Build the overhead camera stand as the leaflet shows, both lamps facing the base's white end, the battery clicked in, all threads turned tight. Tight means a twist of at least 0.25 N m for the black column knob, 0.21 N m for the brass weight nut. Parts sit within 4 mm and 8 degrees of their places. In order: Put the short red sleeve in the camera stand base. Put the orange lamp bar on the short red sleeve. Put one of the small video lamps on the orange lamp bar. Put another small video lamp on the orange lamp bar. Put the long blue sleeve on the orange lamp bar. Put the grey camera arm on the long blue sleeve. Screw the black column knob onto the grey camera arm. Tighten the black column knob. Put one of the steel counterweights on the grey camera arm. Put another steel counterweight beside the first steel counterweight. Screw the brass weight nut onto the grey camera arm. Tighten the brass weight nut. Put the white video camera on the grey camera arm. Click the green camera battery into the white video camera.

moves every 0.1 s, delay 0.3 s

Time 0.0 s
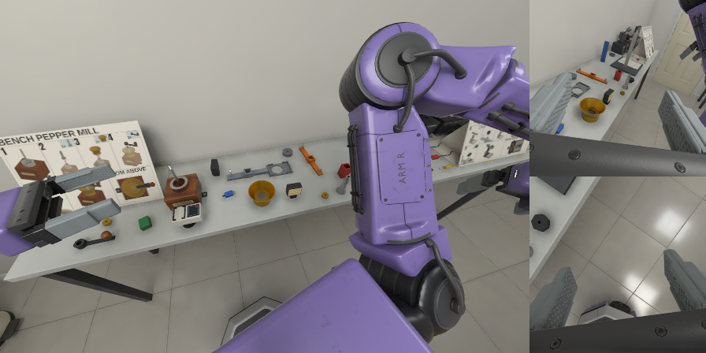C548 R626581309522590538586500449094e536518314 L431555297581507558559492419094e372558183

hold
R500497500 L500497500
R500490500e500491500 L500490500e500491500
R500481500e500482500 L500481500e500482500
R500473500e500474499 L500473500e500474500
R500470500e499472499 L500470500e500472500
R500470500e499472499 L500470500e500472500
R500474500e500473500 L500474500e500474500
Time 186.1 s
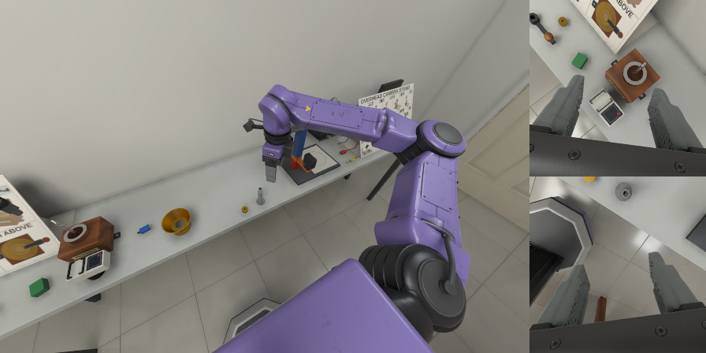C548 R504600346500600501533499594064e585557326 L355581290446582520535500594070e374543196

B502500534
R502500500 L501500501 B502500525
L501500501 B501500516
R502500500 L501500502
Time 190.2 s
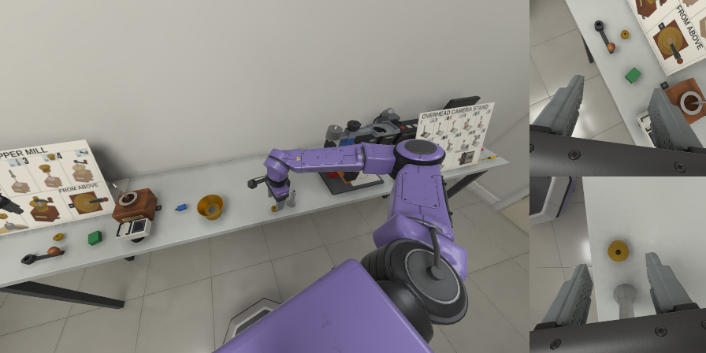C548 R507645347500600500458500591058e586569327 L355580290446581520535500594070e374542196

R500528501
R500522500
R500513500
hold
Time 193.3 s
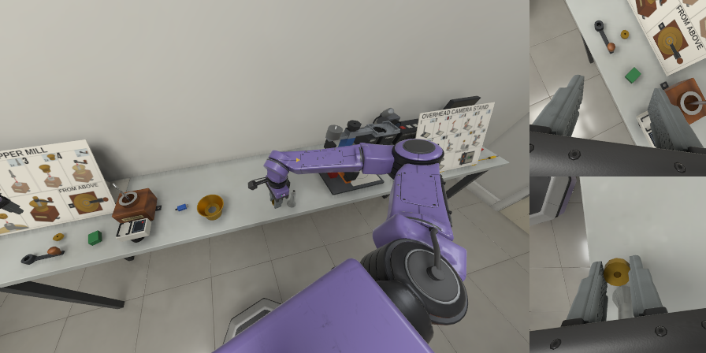C548 R508646347500600500458500591026e586569327 L355580290446581520535500594070e374542196

R524440517500497500500
R524438518500497500500
R524438518499497499500
R524438518499497499500e507490493
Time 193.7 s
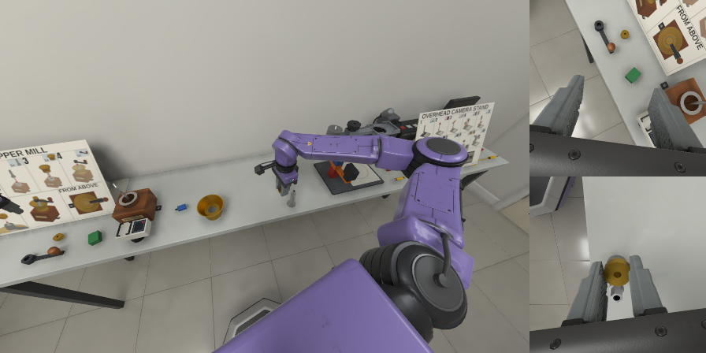C548 R514630352499600500456499590026e591565323 L355580290446581520535500594070e374542196

R525439519500497499500
R528441520500497499500
R531443523500496499500
R536448526500496500500
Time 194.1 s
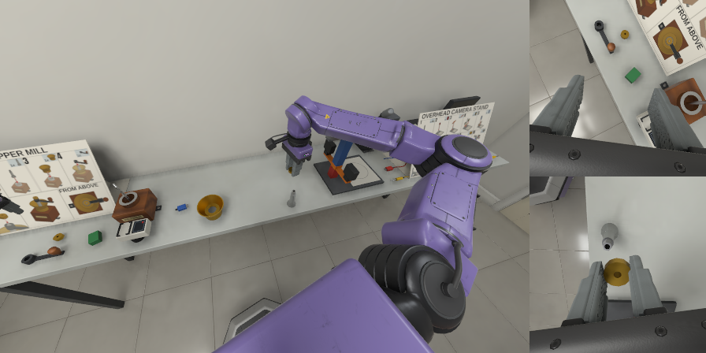C548 R522609358499600500453500588026e596561319 L355581290446581520535500594070e374542196

R540454530500496500500
R545463534500497500500
R549471537500497499500
R551480539500497499500
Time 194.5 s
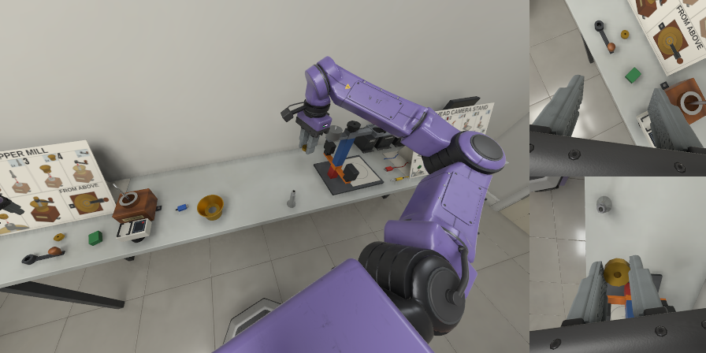C548 R533590366499600500449499586026e597558317 L355581290446581520535500594070e374542196

R551488538500497499500
R544494533500497499500
R535497525
R521499515
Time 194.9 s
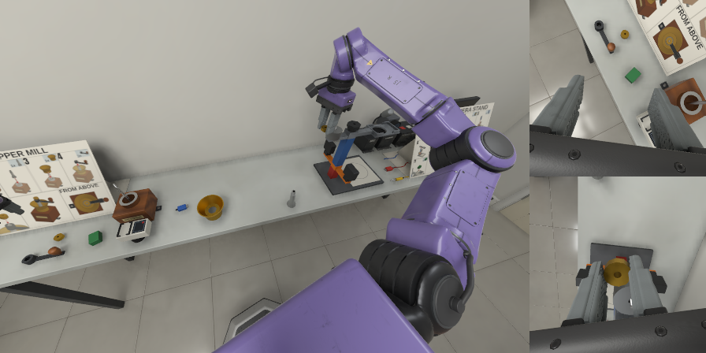C548 R549581379499600500445500584026e597554316 L355581290446581520535500594070e374542196

hold
R503500503
hold
hold
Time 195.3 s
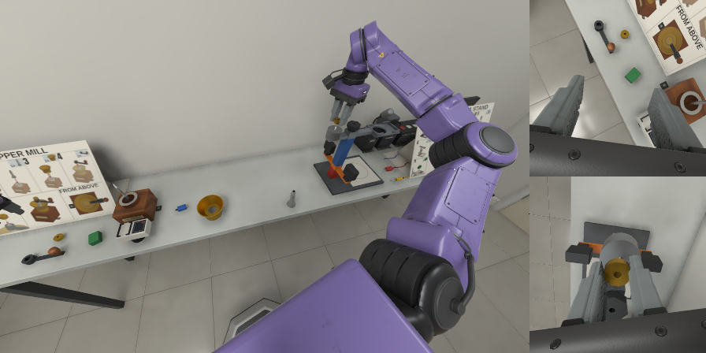C548 R560580387500600499444500583026e596552317 L355581290446581520535500594070e374542196

hold
R500506501
R500512501500499500500
R500515501
R500513501
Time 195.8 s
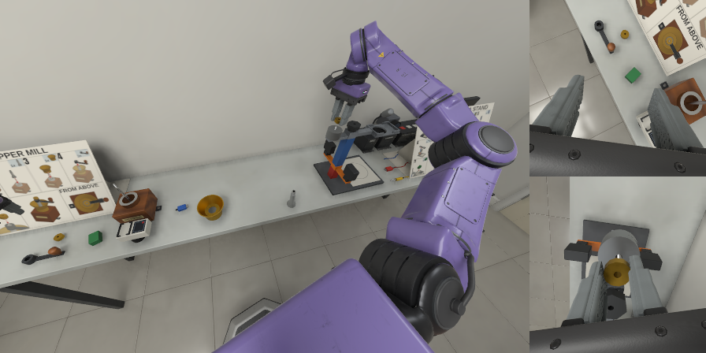C548 R560580387500600500444500583026e596552317 L355581290446581520535500594070e374542196

R500508500
hold
hold
hold
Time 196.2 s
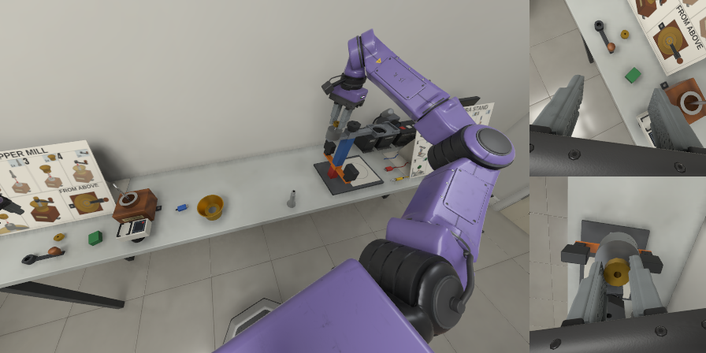C548 R560584388500600500443500582026e597554317 L355581290446581520535500594070e374542196

R500502500
R500504500500504500500
R500504500500522500500
R500502499500544500500
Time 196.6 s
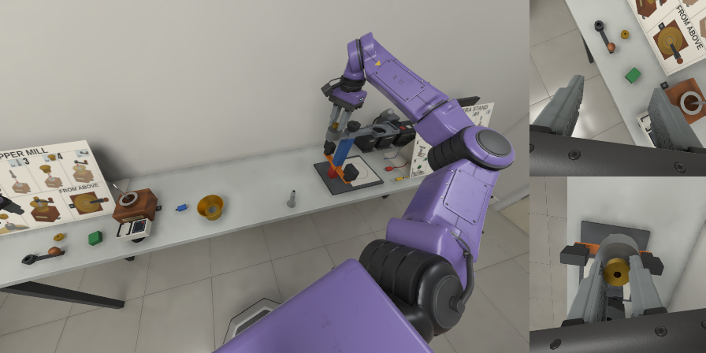C548 R560585388500600500443500582026e597554317 L355581290446581520535500594070e374542196

R500502500500560500500e500508502
R500502500500566500500
R500502500500568500500
R500502500500568500500
